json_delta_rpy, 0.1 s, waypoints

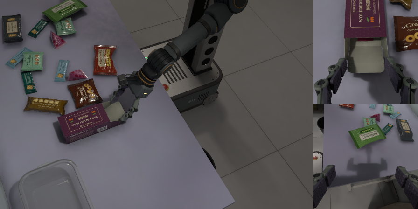R 498 -312 159, 27 74 -61, 96 -24 13, 106. L 579 461 44, 59 -1 -81, -1 -100 0, 73. Camera 854 1053 1049, -33 -46 -83, -88 46 10

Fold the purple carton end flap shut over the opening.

{"right": {"position": {"x": 0.5, "y": -0.2, "z": -0.2}, "rotation": {"roll": 0.0, "pitch": -0.1, "yaw": 0.0}}, "left": {"position": {"x": 0.9, "y": 0.0, "z": -0.8}, "rotation": {"roll": 0.0, "pitch": -0.1, "yaw": 0.0}, "grip": 0.79}}
